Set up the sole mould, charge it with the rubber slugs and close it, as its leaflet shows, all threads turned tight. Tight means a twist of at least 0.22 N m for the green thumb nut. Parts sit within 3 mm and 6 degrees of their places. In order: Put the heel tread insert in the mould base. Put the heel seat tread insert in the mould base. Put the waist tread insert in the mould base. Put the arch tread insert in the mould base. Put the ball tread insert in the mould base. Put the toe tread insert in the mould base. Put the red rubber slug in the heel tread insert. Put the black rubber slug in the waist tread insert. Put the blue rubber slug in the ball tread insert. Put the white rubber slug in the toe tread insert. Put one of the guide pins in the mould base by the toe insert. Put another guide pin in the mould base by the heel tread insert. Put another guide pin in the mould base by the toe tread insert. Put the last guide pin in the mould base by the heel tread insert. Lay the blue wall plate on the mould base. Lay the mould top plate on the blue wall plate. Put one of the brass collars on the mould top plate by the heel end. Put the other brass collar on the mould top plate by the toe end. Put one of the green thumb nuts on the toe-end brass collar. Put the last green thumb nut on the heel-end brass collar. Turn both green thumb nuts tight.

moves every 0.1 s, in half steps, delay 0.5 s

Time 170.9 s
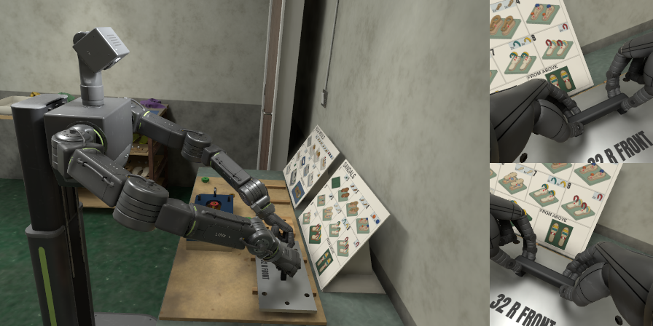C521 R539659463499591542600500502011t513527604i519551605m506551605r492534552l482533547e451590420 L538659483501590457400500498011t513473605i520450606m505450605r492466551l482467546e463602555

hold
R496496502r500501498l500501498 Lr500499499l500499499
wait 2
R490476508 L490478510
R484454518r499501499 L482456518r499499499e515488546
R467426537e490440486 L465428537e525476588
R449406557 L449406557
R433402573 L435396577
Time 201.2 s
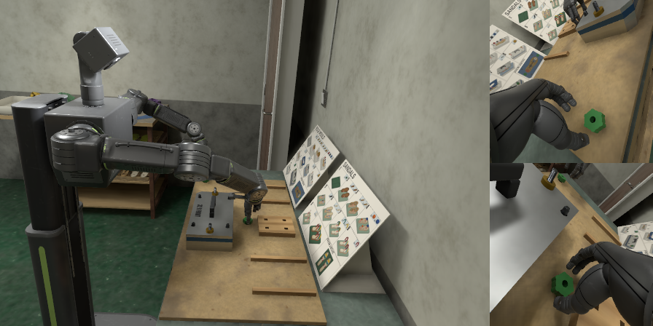C521 R514668548500600500499500600045t513511604i520568605m505568605r492534555l482533550e470588479 L467661640500600500417501556044t512489605i520432606m505432605r492466555l482467550e381587652

Rt500505500i500495500m500495500
Rt500504500i500495500m500496500
Rt500504500i500495500m500496500
Rt500503500i500495500m500496500
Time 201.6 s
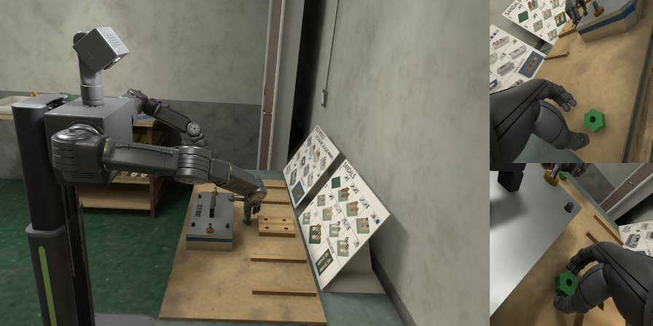C521 R514670548500600500499500600042t513512604i520567605m505567605r492534555l482533550e470591479 L467661640500600500417501556044t512489605i520432606m505432605r492466555l482467550e381587652

Rt500499500i500499500m500496500
Rt500501500i500499500m500501500
Rt500506499i500497499m500499499
Rt501511498i500495499m500498499r500500498l501500498
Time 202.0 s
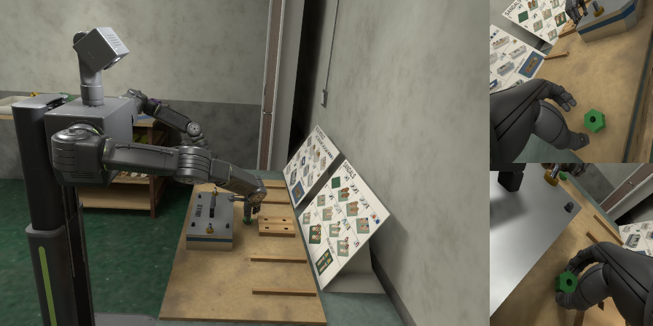C521 R514670548500600500499500600031t513517604i520561605m505561605r492534555l482533550e470591479 L467661640500600500417501556044t512489605i520432606m505432605r492466555l482467550e381587652

Rt501513497i499494498m500495498
R498496498i499494499r500500498
R498490498i499493499m499494499r500500498l501500498
R498478498r500500498
R498462496i499492498r500500498l500500498e502482486
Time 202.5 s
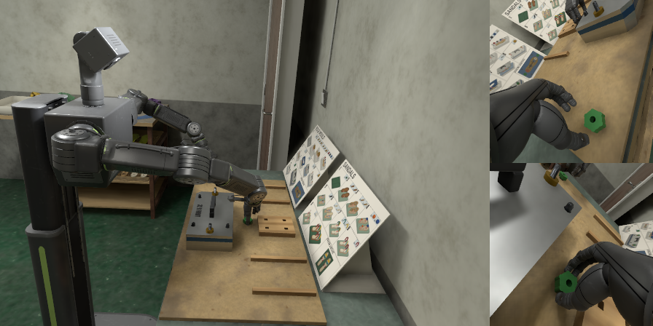C521 R514670548500600500499500600030t513517605i520559606m506560605r492534555l482533550e470591479 L467661640500600500417501556044t512489605i520432606m505432605r492466555l482467550e381587652

R498448496502502500500r500500498l500500498
R498444494510504498500
R500442492520506494500i499494499r500500498l500500498
R504436484530510491500
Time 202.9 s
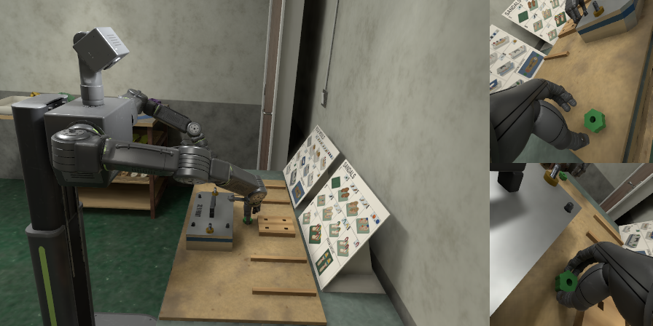C521 R514670548500600500499500600027t513519604i520559605m506559605r492534553l482533548e470591479 L467661640500600500417501556044t512489605i520432606m505432605r492466555l482467550e381587652

R506430476534516489500
R509422462534526487500i500493498r500501498l500501499
R507422448530532487500
R501426434524538488500
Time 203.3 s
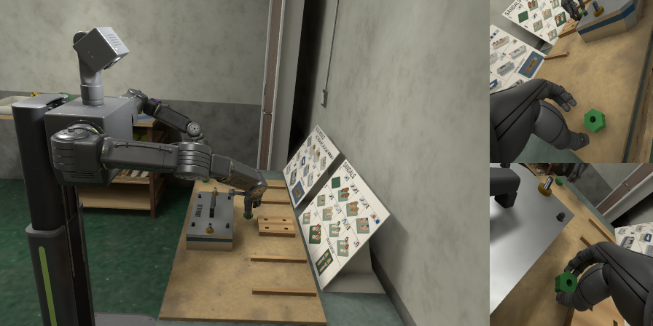C521 R514663548500600501500499600027t513519604i520558605m505558605r492534551l482533546e470586475 L467661640500600499417501556044t512489605i520432606m505432605r492466555l482467550e381587652

R491436420516540490500
R476452408504542496500
R460466399494540502500
R438484397486536510500
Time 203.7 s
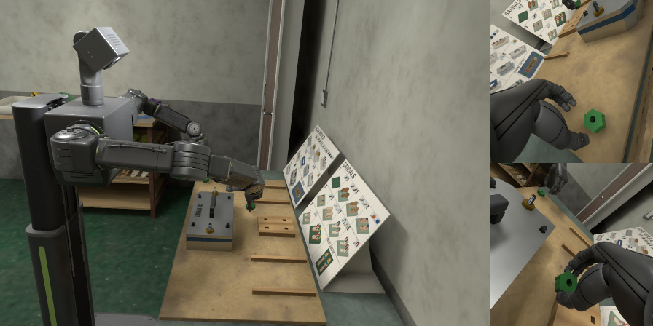C521 R515652545508598518508482598027t513519604i519559606m505558605r492534549l482533544e470582462 L467661640500600499417501556044t512489605i520432606m505432605r492466555l482467550e381587652

R424498399480530516500
R421506415478520518500e462420487
R427508433480512518500e468456477
R431510447482504518500e475482468
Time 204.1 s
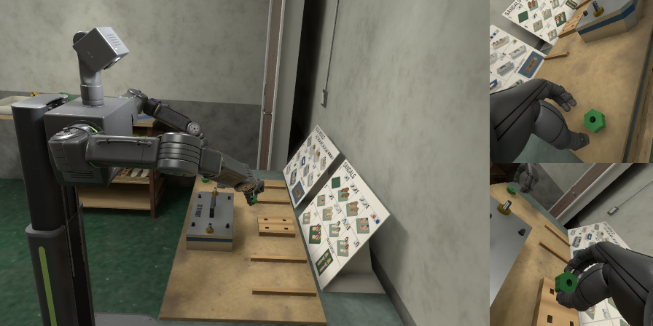C521 R515641533519595525528470591027t513519604i520558605m505558605r492535548l482534544e466570447 L467661640500600499417501556044t512489605i520432606m505432605r492466555l482467550e381587652

R427512453484500520500e477490466
R417510457484498522500e477492464
R419510463486496522500e479494468
R440506475
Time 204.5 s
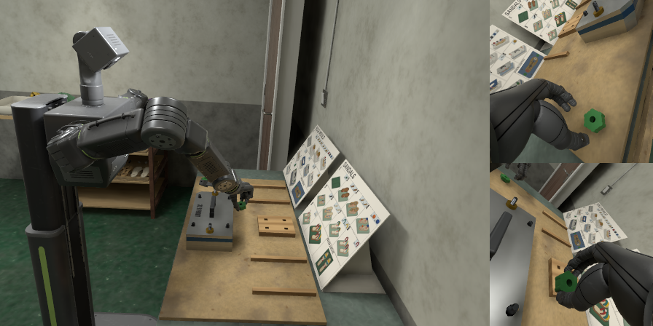C521 R504639517517598514546480587027t513519604i520558605m505558605r492535548l482534544e459551443 L466661640500600499417501556044t512489605i520432606m505432605r492466555l482467550e381587652

hold
hold
hold
hold
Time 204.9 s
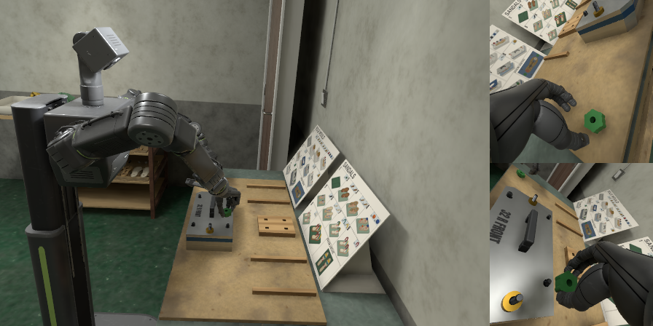C521 R493641509507600504550493587027t513519604i520558605m505558605r492535548l482534544e454549436 L467661640500600499417501556044t512489605i520432606m505432605r492466555l482467550e381587652

R486506504498498498500e504528482
R478514508498498496500e505556464
R476522508498500496500e507572460
R482526504e507566470
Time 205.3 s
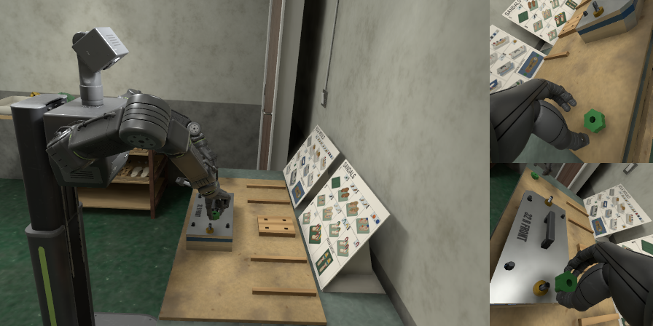C521 R485642505501600500548500587027t513519604i520558605m505558605r492535548l482534544e452549433 L467661640500600500417501556044t512489605i520432606m505432605r492466555l482467550e381587652

R490528502e506554478
R494528500502500498500e504548484
R496528498e504544488
R496528498502506500500e502552486
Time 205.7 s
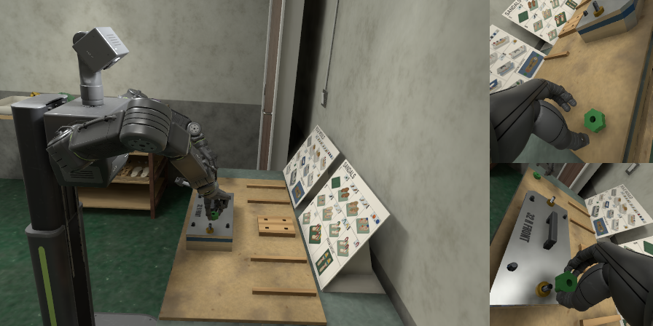C521 R484643506501600499548500588027t513519604i520558605m505558605r492535548l482534544e452553431 L467661640500600499417501556044t512489605i520432606m505432605r492466555l482467550e381587652

R498520498500536500500e498576478
R498512498500570500500e500590484
R500502498500598498500e510580500
R500498498500612498500 L496500498
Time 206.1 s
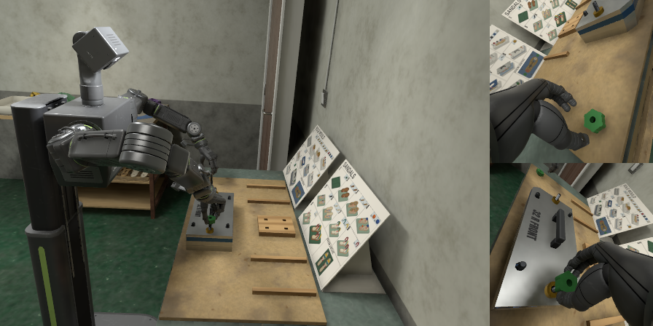C521 R482648507502600499548500588027t513519604i520558605m505558605r492535548l482534544e453563427 L467661640500600500417501556044t512489605i520432606m505432605r492466555l482467550e381587652

R500498498502616498500e539540553 L490516488
R498500498502618498500e553508581 L486532480
R498500500500616498500e564452617 L486544480500502500500
R496500498498610498500t502509498i499495499m500496498r500501499l500501499e560406645 L488546486t500497500i500503500m500503500
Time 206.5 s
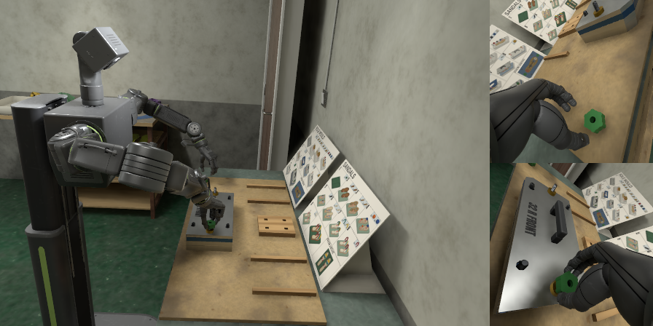C521 R482652507502600498561500579027t511519604i520558605m505559605r492535548l482534544e453573423 L467661640500600500417500556044t512489605i520432606m505432605r492466555l482467550e381587652

R498498498498580498500t501503500i500498500m500498500l500501500e540410621 L494532492t500495500i500505500m500505500
R498498496t501499500i500501500m500499500r500499500l500500501 L496518498m500505500
Rt501498500m500501500r500499501l500499501 L496504498t500495500i500506500m500505500
Rt502498500i500502500m500501500 Lt500494500i500506500m500505500
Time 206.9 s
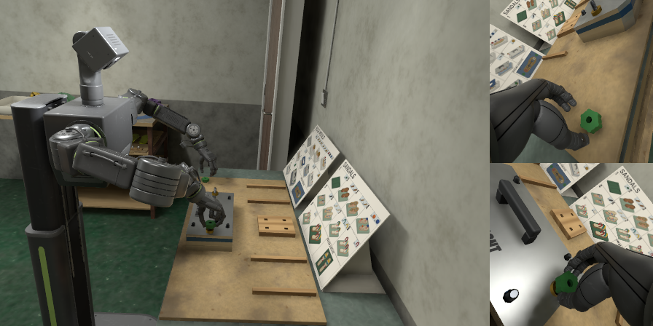C521 R482652507500600498596500527027t511519604i520558605m505559605r492535548l482534544e458581429 L466664638500600500417500556044t512489605i520432606m505432605r492466555l482467550e381587652

Rt501497500i500502500m500502500 Li500506500m500505500
Rt501494500i500506500m500506500r500500501 Lt500494500i500506500m500505500
Rt501495500i500506500r500499503l501499502 Lt500495499i500502500m500501500
Rl501498503 Lt501490498i499503499m500502499r500500499l500500499
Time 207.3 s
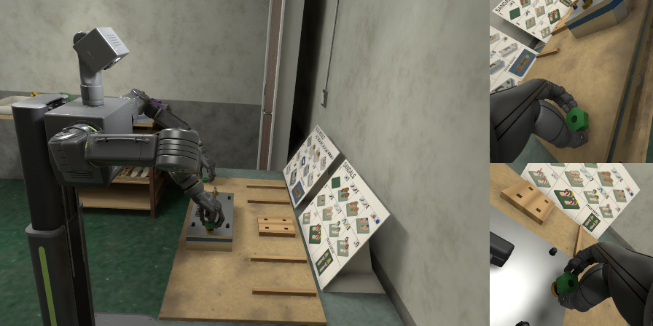C521 R482652507500600498598500478029t509518604i520559605m505560605r492535547l482535543e466569448 L465670637500600499417501556037t512485605i520436606m505436605r492466555l482467550e384587653

Rm500501500l501499504 Lt502486496i499505498m500505498r500500497l500500498
Rt501499501i500501500r500501504 Li499507498l501500498
Rl500500502 Lt501486496i499509498m500508497l501500498
Rr500500503l500500502 Lt501487497r500500498l501500498
